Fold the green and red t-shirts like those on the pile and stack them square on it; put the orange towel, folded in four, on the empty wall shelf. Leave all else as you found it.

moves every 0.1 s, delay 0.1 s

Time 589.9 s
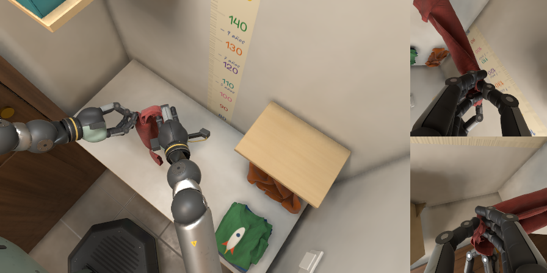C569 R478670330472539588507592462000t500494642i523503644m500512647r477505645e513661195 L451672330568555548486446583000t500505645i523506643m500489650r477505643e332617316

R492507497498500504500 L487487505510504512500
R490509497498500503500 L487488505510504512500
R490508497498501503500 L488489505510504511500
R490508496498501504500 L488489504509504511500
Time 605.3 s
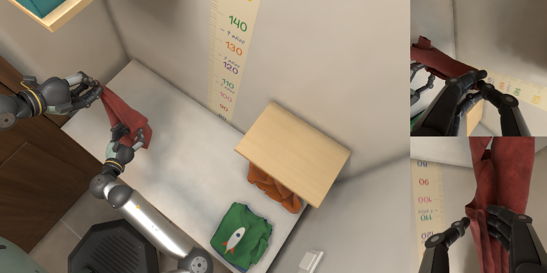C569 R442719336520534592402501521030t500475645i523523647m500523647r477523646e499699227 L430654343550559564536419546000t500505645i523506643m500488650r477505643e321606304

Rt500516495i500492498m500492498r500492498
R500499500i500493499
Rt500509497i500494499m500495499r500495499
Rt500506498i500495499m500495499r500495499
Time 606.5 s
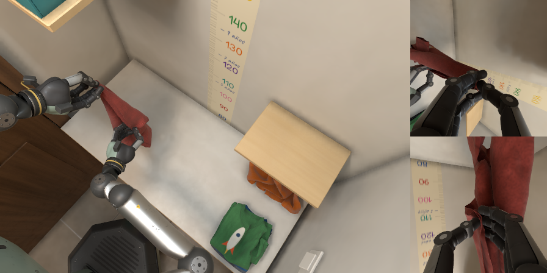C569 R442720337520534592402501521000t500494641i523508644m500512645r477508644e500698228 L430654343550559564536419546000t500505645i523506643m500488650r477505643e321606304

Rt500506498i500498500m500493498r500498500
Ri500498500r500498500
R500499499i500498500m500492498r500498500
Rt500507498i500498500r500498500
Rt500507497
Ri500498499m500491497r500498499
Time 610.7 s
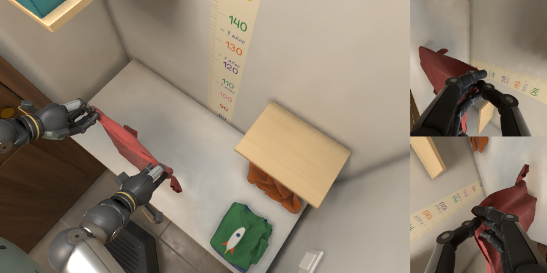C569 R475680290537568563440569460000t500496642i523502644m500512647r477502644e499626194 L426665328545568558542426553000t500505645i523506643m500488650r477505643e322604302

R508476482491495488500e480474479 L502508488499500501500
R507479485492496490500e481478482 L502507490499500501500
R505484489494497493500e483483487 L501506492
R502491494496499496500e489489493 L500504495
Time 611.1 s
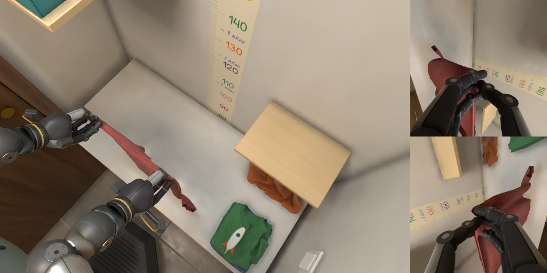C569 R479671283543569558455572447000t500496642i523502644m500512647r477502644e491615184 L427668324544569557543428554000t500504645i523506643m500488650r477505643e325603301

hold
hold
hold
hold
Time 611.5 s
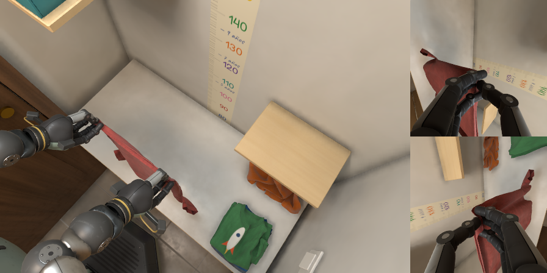C569 R480669282544570556457572445000t500496642i523502644m500512647r477502644e488612182 L427669323544569557543428555000t500504645i523506643m500488650r477505643e326603301

hold
hold
R498499499 L499498498
hold
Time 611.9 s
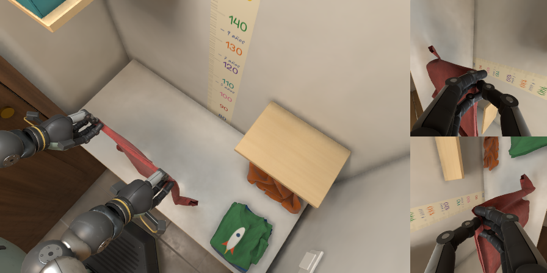C569 R480669282544570556457572445000t500496642i523502644m500512647r477502644e488612182 L427669323544569557543428555000t500504645i523506643m500488650r477505643e326603301

L499499499
hold
hold
hold
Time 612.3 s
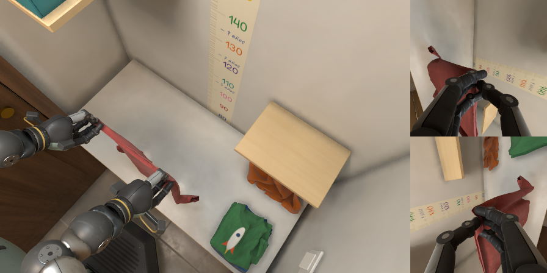C569 R480669282544570556457572445000t500496642i523502644m500512647r477502644e488612182 L427669323544569557543428554000t500504645i523506643m500488650r477505643e326603300

hold
hold
hold
hold
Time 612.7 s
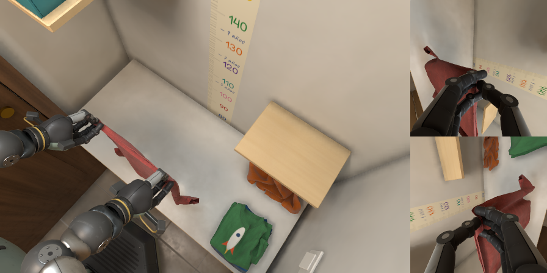C569 R480669282544570556457572445000t500496642i523502644m500512647r477502644e488612182 L427669323544569557543428554000t500504645i523506643m500488650r477505643e326603300

hold
hold
hold
hold
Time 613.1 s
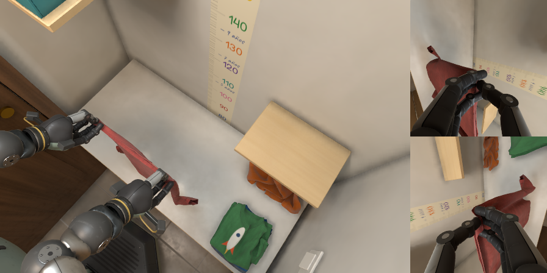C569 R480669282544570556457572445000t500496642i523502644m500512647r477502644e488612182 L427669323544569557543428555000t500504645i523506643m500488650r477505643e326603300

hold
hold
hold
hold
hold
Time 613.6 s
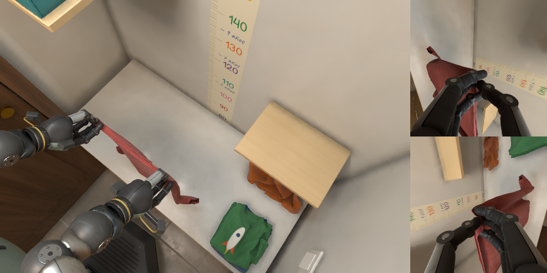C569 R480669282544570556457572445000t500496642i523502644m500512647r477502644e488612182 L427669323544569557543428555000t500504645i523506643m500488650r477505643e326603300

hold
hold
B499500499
B490498495
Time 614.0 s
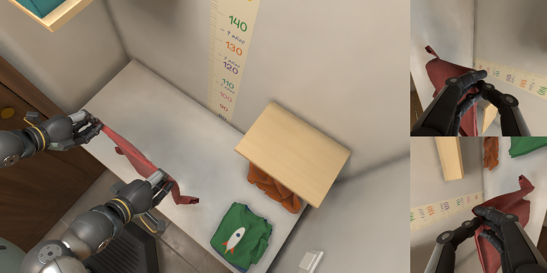C569 R480669282544570556457572445000t500496642i523502644m500512647r477502644e488612182 L427669323544569557543428554000t500504645i523506643m500488650r477505643e326603300

B475496488
L498497495500500500500 B461493482
B455492478
L497496492 B457492479
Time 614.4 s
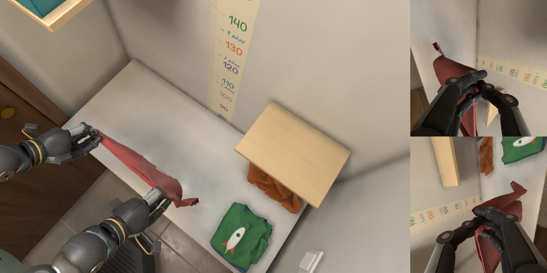C569 R478670267547570554454572447000t500496642i523502644m500512647r477502644e483612169 L427669310547570554545428553000t500504645i523506643m500488650r477505643e325603293

B468495484
B484497492
hold
hold
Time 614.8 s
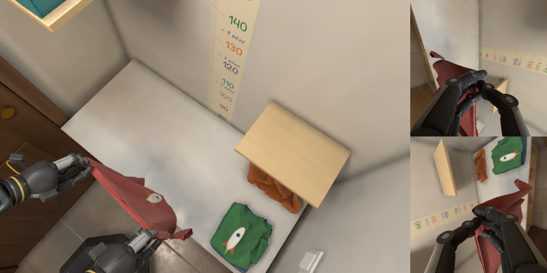C569 R475668248549569553453572450000t500496642i523502644m500512647r477502644e476612151 L426668293549569553547428551000t500504644i523506643m500488650r477505643e324603282

hold
R497497495
L495495491
hold
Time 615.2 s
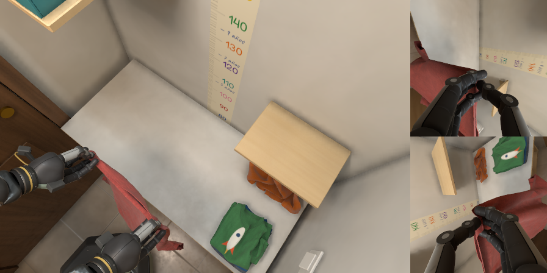C569 R476670252549570552452572449000t500496642i523502644m500512647r477503644e476612151 L427669297549570553547428551000t500504644i523506643m500488650r477505643e324603282

hold
hold
hold
hold
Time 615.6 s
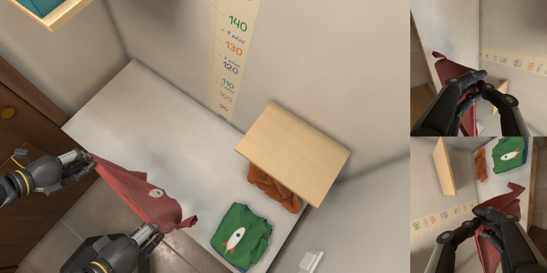C569 R476669251549570552452572449000t500496642i523502644m500512647r477503644e476612151 L427669296549570553547428551000t500504644i523506643m500488650r477505643e324603282

hold
hold
R493505501499499501500 L491505500499499501500
R488514506497499502500 L484514503497499502500
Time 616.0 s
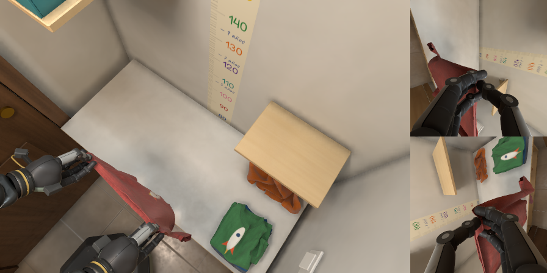C569 R475669251549570553452572449000t500496642i523502644m500512647r477502644e476612151 L426669296548570553547428551000t500504644i523506643m500488650r477505643e324603282

R481524510495498504500 L477525507495498504500
R476531512494497505500 L471532509494498505500
R477533511494497505500 L471534507494498505500
R479534509494497505500e500501528 L473534504494497505500e492512513
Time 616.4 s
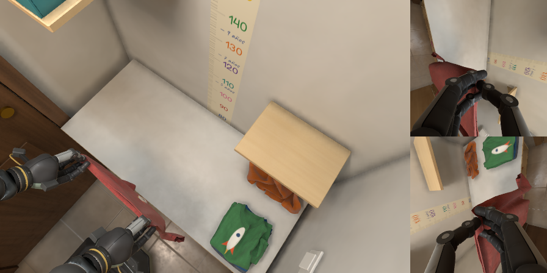C569 R467681256542576548450564442000t500496642i523502644m500512647r477503644e476611160 L416681299543576548550435558000t500504644i523506643m500488650r477505643e320607287

R483535505494497506500e502504525 L479534502494497506500e498510511
R487536502494497506500e506509522 L484536499494497506500e504512512
R493537499494498505500 L491537497494498506500e510512513
R497538497494499505500 L495538496494499505500e514513513
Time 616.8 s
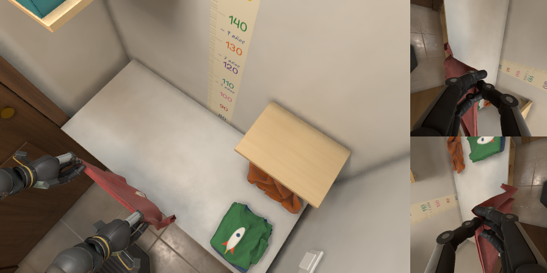C569 R460697258534584542448555434000t500496642i523502644m500512647r477503644e476613171 L408697300534584543552445566000t500504644i523506643m500488650r477505643e318612293

R497538496494499505500 L496539496494499505500e516514514
R497540495494500505500 L496541495494500505500e517517515
R496540496495500505500 L497540496494500504500e517518514
R497542496495500504500 L497541496494500504500e518520515
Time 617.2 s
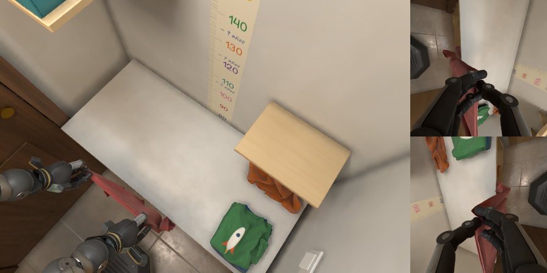C569 R459715257528590534444544430000t500496641i523502644m500512647r477503644e480619179 L406715298527590535556456570000t500504644i523506643m500488650r477505643e325618299

R497542496495500504500 L497542496494500504500e518522515
R497543497494500505500t500507497 L498543497495500504500e518524514
R498543498494500505500 L499543498495500504500e518525513
R499541498495500504500 L499541498495500504500e517525512
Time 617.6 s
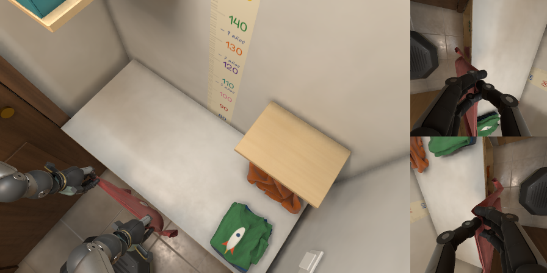C569 R458735256521594526442534426000t500496641i523502644m500512647r477503644e484629188 L405735297521594527558466574000t500504644i523506643m500488650r477505643e333628305

R499541498496500503500t500507497i500499500 L499540498495500503500e516526511
R500542499497500503500m500488496r500499500 L499541499496500503500e513535514
R500542500498500503500 L500542500497500502500e509541516
R500542500498500502500t500507497e508537513 L500542501498500502500
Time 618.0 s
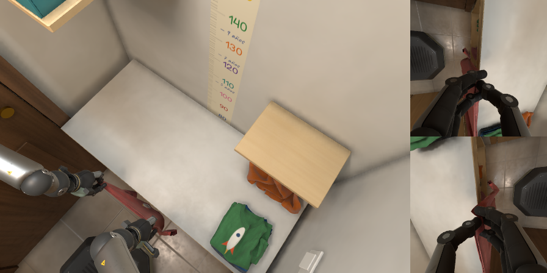C569 R458754255516596521440526424000t500497642i523502644m500513648r477503644e487640196 L405754297516597520560474576000t500504644i523506643m500488650r477505643e340640310

R500541501498500502500t500508496e509542510 L501541501498500501500
R501540501498500502500m500487495 L501540500498500501500e509536507
R501532501498500501500i500499500r500498499 L502532500498500501500e504537507
R501523501499500501500 L501523501
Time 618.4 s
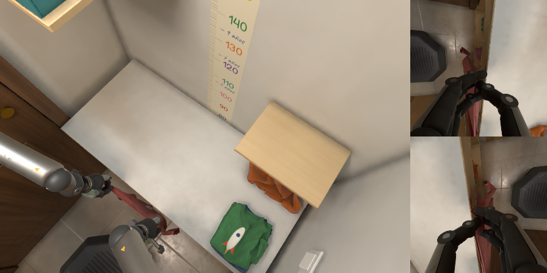C569 R459772256514598517440522423000t500497642i523501644m500513648r477502644e490656201 L406772297513598517560478577000t500504644i523506643m500488650r477505643e344656314

R502515503 L502515504
R505511506501500500500 L505511506
R508512510501500499500e502517501 L509511510
R512514515501500499500e502522501 L511515514501500499500
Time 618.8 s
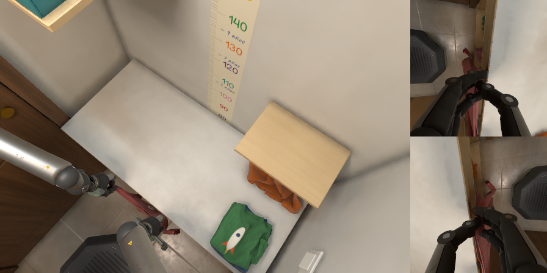C569 R461779258513598517440521423000t500497642i523501644m500513648r477502644e490662203 L408779300513598517560479577000t500504644i523506643m500488650r477505643e345663315

R513514516502500499500e500518503 L513514516502500499500
R512511516502500499500e498513504 L513511516502500498500e504516501
R512506516502500499500 L513505517502500498500e499518502
R513502517502500498500 L512503517502500498500
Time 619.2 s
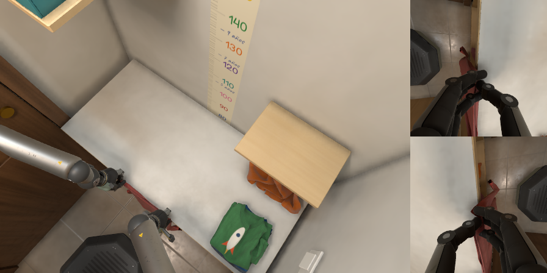C569 R466785266514597518440523424000t500497642i523501644m500513648r477502644e490670204 L414785307515597519560476576000t500504644i523506643m500488650r477505643e348669315

R514501518502500498500 L514501517502500498500
R514501517502500498500 L515500517502500498500
R514500518503500498500 L515500518502500498500
R514499518503500499500 L514500518503500498500
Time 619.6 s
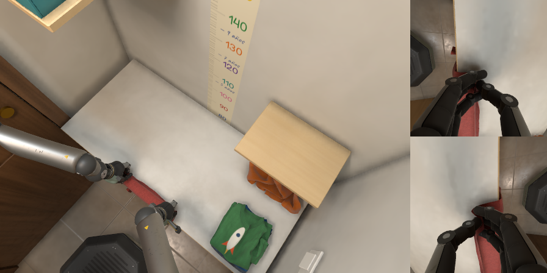C569 R473786274517596521441527424000t500497642i523501644m500513648r477502644e489671206 L420786316517596521559473576000t500504644i523506643m500488650r477505643e349672315

R515499519502500498500 L515499519503500498500
R515499519502500498500 L515499519502500498500
R514500519503500498500 L515499519502500498500
R514500519503500498500 L515499519503500498500
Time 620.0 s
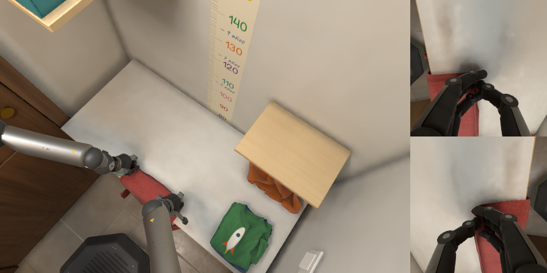C569 R480786283519595524441531425000t500497642i523501644m500513648r477502644e487672209 L427786324519595524559469575000t500504644i523506643m500488650r477505643e352674314

R515499519502500498500 L515500519
R516499520502500498500e495513506 L516500519502500498500
R517499520503500498500 L516499520503500498500e514504494
R516500519 L516499520503500498500e516503493
